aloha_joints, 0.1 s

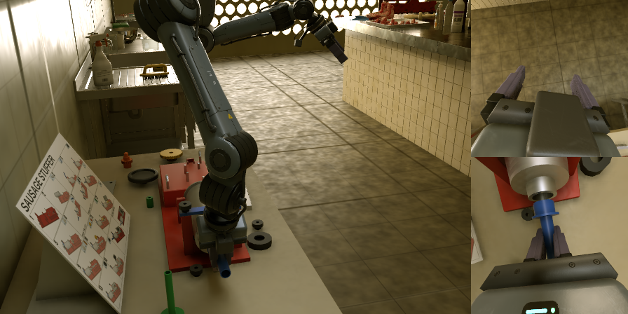R joints -9 64 -45 54 -46 21 138, 110 -566 69, -10 36 -93, 97 26 0, 20. L joints -15 6 0 125 -2 -70 2, 466 275 347, 64 6 -77, -3 -99 -10, 94. Torso joints 726. Base. Camera 220 -1432 643, -7 93 -37, 100 7 -4
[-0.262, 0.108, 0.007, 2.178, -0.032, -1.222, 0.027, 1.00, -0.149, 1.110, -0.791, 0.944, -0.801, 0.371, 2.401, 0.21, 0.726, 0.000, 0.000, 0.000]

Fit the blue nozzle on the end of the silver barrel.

[-0.262, 0.107, 0.008, 2.178, -0.033, -1.222, 0.026, 1.00, -0.025, 1.047, -0.888, 0.777, -0.897, 0.468, 2.307, 0.09, 0.726, 0.000, 0.000, 0.000]
